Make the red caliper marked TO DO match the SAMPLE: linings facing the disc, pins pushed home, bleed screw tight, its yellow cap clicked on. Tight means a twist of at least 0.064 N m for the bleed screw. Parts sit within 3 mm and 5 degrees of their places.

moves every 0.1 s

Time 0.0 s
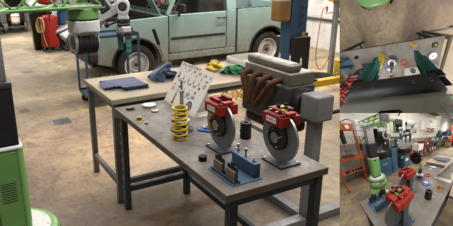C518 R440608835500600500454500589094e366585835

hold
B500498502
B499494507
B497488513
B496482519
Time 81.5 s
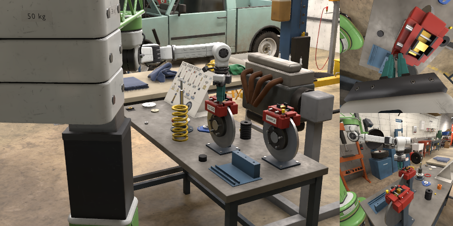C518 R559654756500600500535500594013e476597753

R500500500500441500500
R500500500500441500500e501505499
R500500499500441500500
R500499500500441500500e501505499
R500500500500441500500
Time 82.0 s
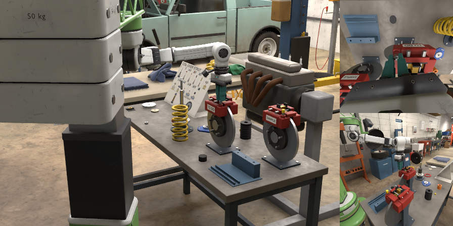C518 R559654756501600500432500574013e476601752

R499500500500441500500
R500500499500441500500e501507498
R500499499500441500500
R500499500500441500500e501506498
R500500500499441500500
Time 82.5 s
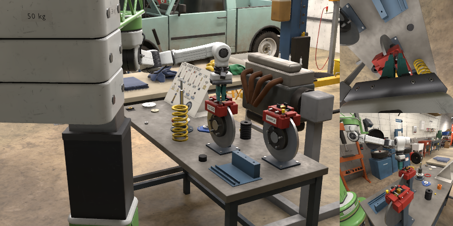C518 R559654756500600500404500473013e477605751

R500500499499441500500
R500500499500441500500e501509497
R500500499500441501500
R500499500500444500487
R500500500500465500500e500506498
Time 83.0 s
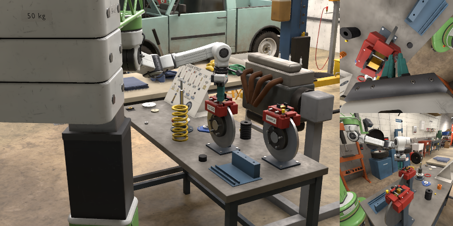C518 R559655756500600499478500402013e478610749

R500499500501487500500
hold
hold
hold
hold
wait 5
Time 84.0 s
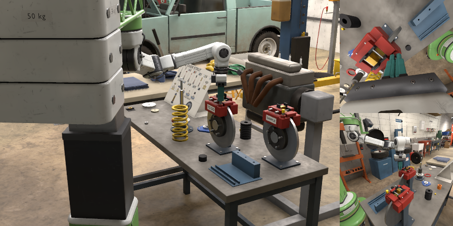C518 R559654756500600500490500401006e478610749

R500499499500525500500
R500499499500549500500e498490504
R500499499500558500500
R500499499500559500500
R500499499500559500500e499490503
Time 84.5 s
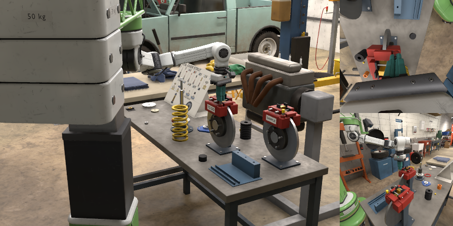C518 R559654756501600500416501446006e477607750

R500499499500559500500
R500499499500559500500
R500499499500559500500e500490503
R500499499500559500500
R500499499500560501500
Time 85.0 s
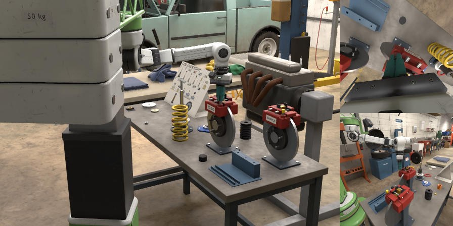C518 R559655756501600500414500550006e476602752

R500499499500560500500e500491502
R500499499500559500500
R500499499500559500500
R500499499500559500500e500492502
R500499499500559500500
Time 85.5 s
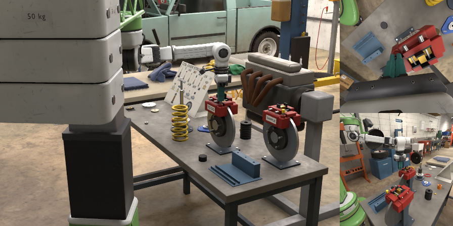C518 R559655756500600500506500600006e476598753

R500499500500559500500
R500499500500559500500e500494501
R500499500500559500500
R500499500500559500500
R500499500500559500500e498493501
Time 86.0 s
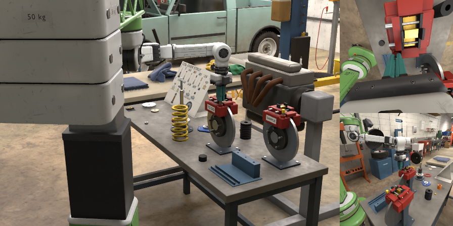C518 R559655756500600500592500540006e476596753

R500499500500560500500
R500499500500560500500
R500499500500559499500e499495501
R500499500500559499500
R500499500500559500500
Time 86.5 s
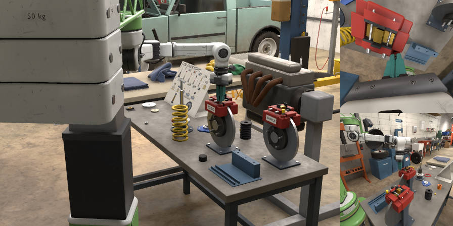C518 R559655756500600500577500436006e476593754

R500499500500555500510e500497500
R500499500500535500507
hold
hold
hold
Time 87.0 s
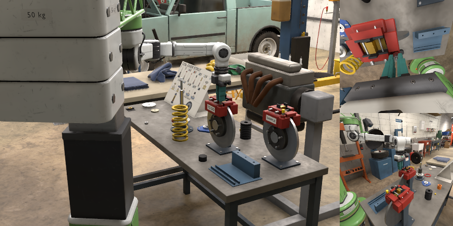C518 R559655756500600500545500411013e476592754

R500499499500500500500
R500500499500496500500
R500500500500476500500
R500500500500454500500e499502500
R500499500500443500500
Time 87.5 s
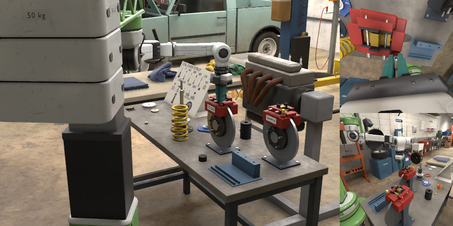C518 R559655756500600500579500439013e476593753

R500499500500441500500e499502500
R500500500500441500500
R499500500500441500500
R499500499500441500500e500502500
R500500499500440500500
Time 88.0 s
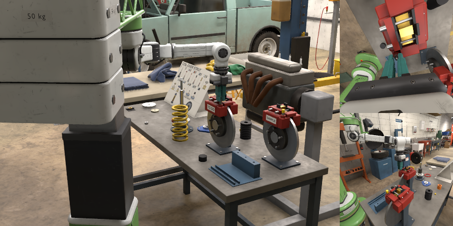C518 R559655756500600500590500543013e476595753

R501499499500441500500
R500499500500441500500
R500500500500441501500e501504499
R500500500500441501500
R500500499500441500500e501504499
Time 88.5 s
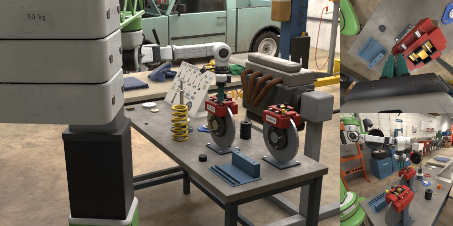C518 R559654756500600500503500600013e476598753

R500500500500441500500
R500499500500441500500
R500500499500441500500e500506499
R499500500500440500500
R500499500500440500500
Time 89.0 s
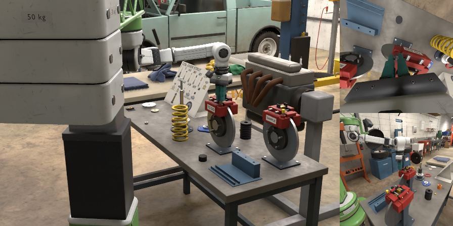C518 R559655756500600500418500557013e476601752

R500499500500441500500e501507498
R500500500500441500500
R500500500500441500500e500507498
R500500499500441500500
R500499499500441500500
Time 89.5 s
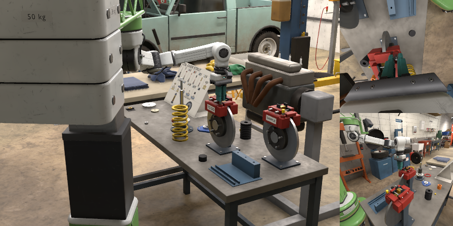C518 R559654756500600500418500443013e477606751

R500500500500441500500e501508497
R500500500500441500500
R500500500500445500487
R500500499500465500500
hold
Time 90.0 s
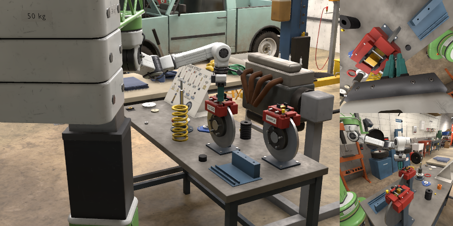C518 R559655756500600500489500401007e477611749

R500499500
hold
R500499499500500500500
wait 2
R500499499500525500500e499492503
R500499499500549500500
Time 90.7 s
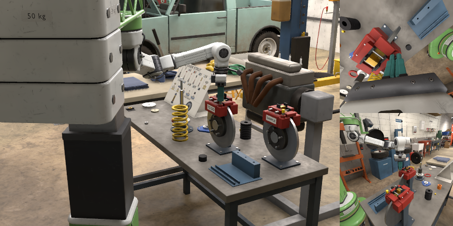C518 R559655756500600500476500403006e477610749

R500499499500558500500
R500499499500559500500e499489504
R500499499500560500500
R500499499500559500500
R500499499500559500500e499490503
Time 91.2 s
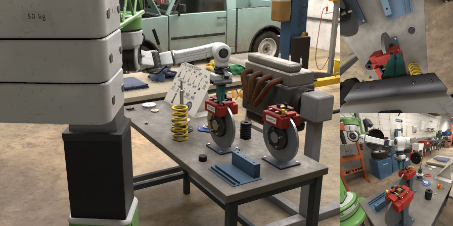C518 R559655756500600500403500476006e477605751

R500499499500559500500
R500499499500559500500
R500499499500559500500e500491502
R500499499500560500500
R500499499500560500500
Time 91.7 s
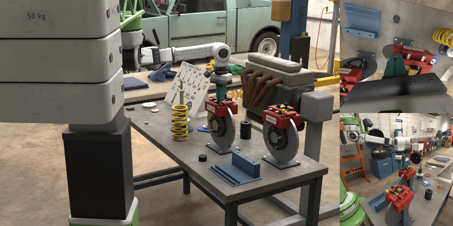C518 R559655756501600500435500576006e476600752

R499499499500559500500e500492502
R499499499500559500500
R499499499500559500500
R500499499500559500500e501494501
R500499500500559500500
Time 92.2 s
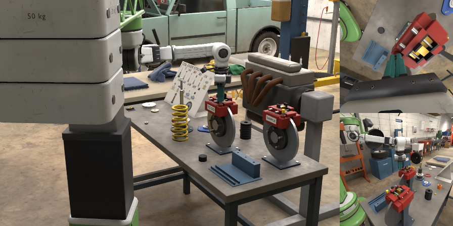C518 R559655756500600500538500592006e476597753

R500499500500559500500e500493501
R499499500501559500500
R500499500501559500500e501494501
R500499500500559500500
R500499500500559500500e500494501
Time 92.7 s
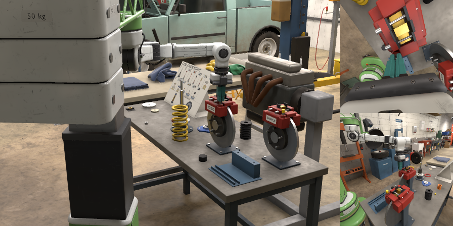C518 R559655756500600500600500508006e476594753

R500499500500559500500
R500499500500559500500
R500499500500560500500e498494501
R500499500500556500510
R500499500500535500507
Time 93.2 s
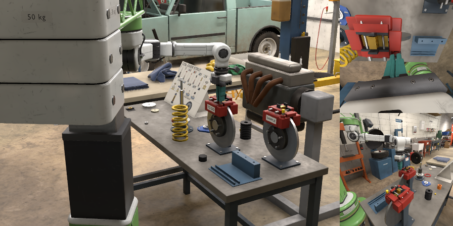C518 R559655756500600500554500416006e476592754

hold
hold
R500499500500500500500
hold
R500500500500496500500
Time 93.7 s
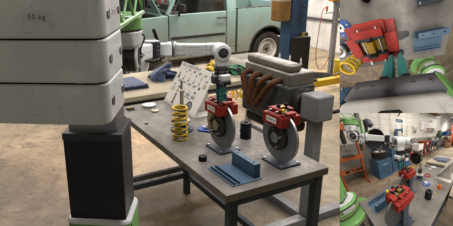C518 R559655756500600500544500410013e476592754

R500500500500475500500
R500500499500453500500e500500500
R500500499500443500500
R500499500500442500500
R500500500500441500500e500506499
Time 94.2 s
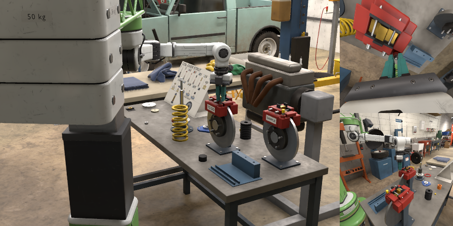C518 R559655756500600500595500468013e476593753

R500499500500441500500
R500500500500441500500e499501500
R500500500500441500500
R500499500500441500500
R500500499500441500500
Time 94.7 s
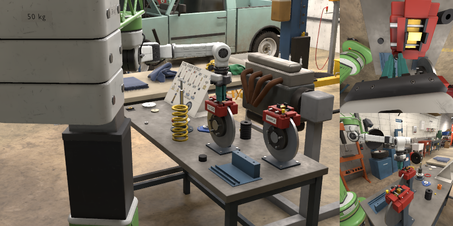C518 R559655756501600500571500570013e476596753

R499500499500440501500e501504499
R500499500500440501500
R500500500500441500500
R500500499500441500500e500505499
R500499500500441500500
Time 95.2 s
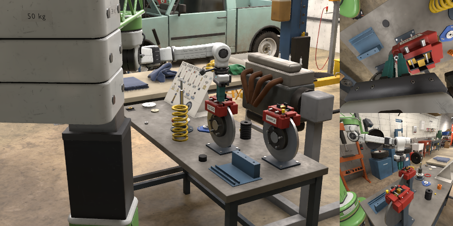C518 R559655756500600500480500598013e476599753

R500499500500441500500
R500500500500441500500e500505499
R500500500500441500500
R500500499500441500500
R500500499500441500500e501507498
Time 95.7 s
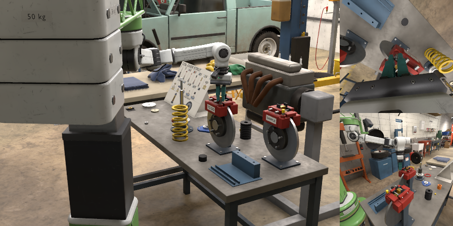C518 R559655756500600500401500516013e476603752

R500500500500441500500
R500499500500441500500
R500500500500441500500e501509497
R500500499500441500500
R500500499500441500500
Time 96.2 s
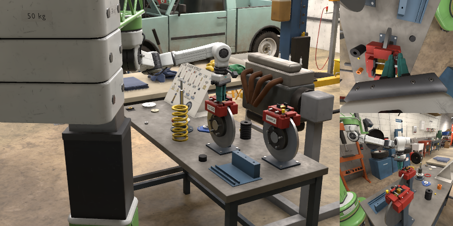C518 R559655756500600500432500427013e477607750

R500500500500445500487e501509497
R500499500500465500500
R499499500500487500500
hold
hold
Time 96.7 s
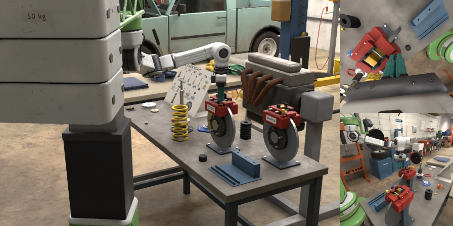C518 R559655756500600500490500401006e477610749

hold
hold
hold
R500500499500524500500
R500500499500549500500e499489504
R500500499500559500500
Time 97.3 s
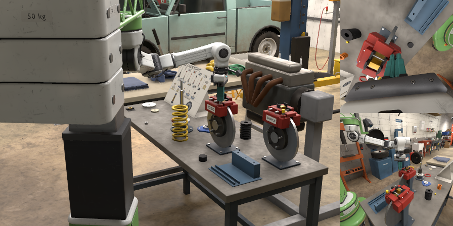C518 R559655756500600500456500410005e477608750

R500500499500559500500
R500500499500559500500
R500500499500559500500e499490503
R500500499500559500500
R500500499500559500500
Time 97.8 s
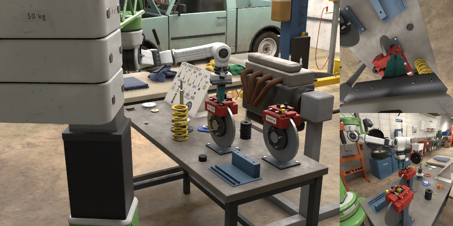C518 R559655756500600500400500498005e476603751

R500500499500559500500e500492502
R500500499500559500500
R499500499500559500500e499492502
R499500499500560500500
R499500499500560500500e500492502
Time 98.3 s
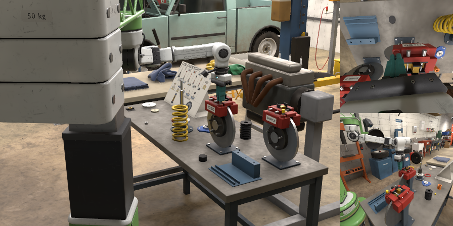C518 R559655756501600500453500588005e476599752

R500500499500559500500
R499500499500559501500
R499500500500559501500e501493501
R499500500500559500500
R499500500500559500500
